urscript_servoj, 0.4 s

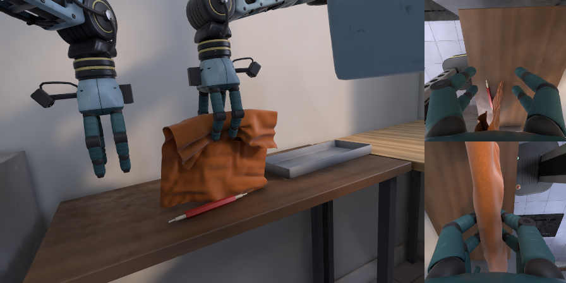R joints 106 1 -105 95 -75 75 99, 368 82 147, 0 0 -100, -99 15 0, 10, tips 19 -22 131, 19 4 131, -19 7 130, -19 -19 131. L joints 107 69 -113 119 -88 81 40, 414 277 129, 0 0 -100, 99 -15 0, 63, tips 19 40 131, 19 -40 131, -19 -40 131, -19 40 131. Torso joints 644. Base. Camera -17 326 216, 85 -49 -18, -51 -85 -11
servoj([1.8508, 0.0245, -1.8260, 1.6619, -1.3085, 1.3059, 1.7210]) # right
rq_move(232) # right
set_thumb([0.019, -0.022, 0.131]) # right
set_index([0.019, 0.004, 0.131]) # right
set_middle([-0.019, 0.007, 0.130]) # right
set_ring([-0.019, -0.019, 0.131]) # right
servoj([1.8739, 1.2024, -1.9769, 2.0765, -1.5383, 1.4096, 0.6955]) # left
rq_move(110) # left
set_thumb([0.019, 0.040, 0.131]) # left
set_index([0.019, -0.040, 0.131]) # left
set_middle([-0.019, -0.040, 0.131]) # left
set_ring([-0.019, 0.040, 0.131]) # left
set_torso([0.644])
set_base([0.000, 0.000, 0.0000])

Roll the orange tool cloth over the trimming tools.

rq_move(255) # right
set_thumb([0.019, -0.020, 0.130]) # right
set_index([0.019, 0.000, 0.128]) # right
set_middle([-0.019, 0.006, 0.129]) # right
set_ring([-0.019, -0.018, 0.129]) # right
set_thumb([0.019, 0.041, 0.131]) # left
set_base([0.000, 0.000, -0.0005])
